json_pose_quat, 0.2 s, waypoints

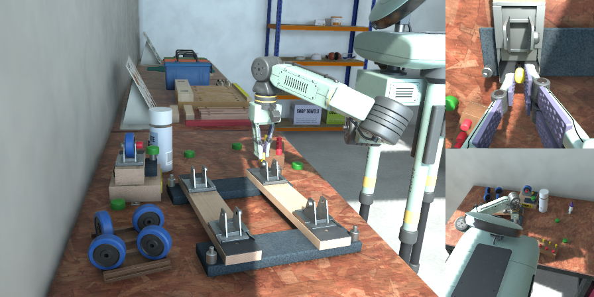R 566 50 114, 0 0 -100, 99 17 0, 12. Base. Camera 865 1224 513, -14 -94 -31, -99 14 3
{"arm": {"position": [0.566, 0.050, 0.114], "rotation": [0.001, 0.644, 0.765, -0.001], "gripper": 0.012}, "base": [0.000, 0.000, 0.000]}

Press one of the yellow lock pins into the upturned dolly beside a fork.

{"arm": {"position": [0.566, 0.049, 0.107], "rotation": [0.001, 0.642, 0.767, 0.004], "gripper": 0.000}}
